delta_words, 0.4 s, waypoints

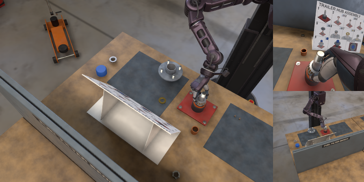R 304 894 539, 20 89 -41, -90 0 -44, 30, tips 14 9 104, 13 65 106, 5 38 53, -9 36 47, -18 35 42. Base. Camera 974, 0 84 55, 100 0 0

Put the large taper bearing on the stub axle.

R down 11 close 7t500502500i500498500m500500500r500499500l500500500 B500500500
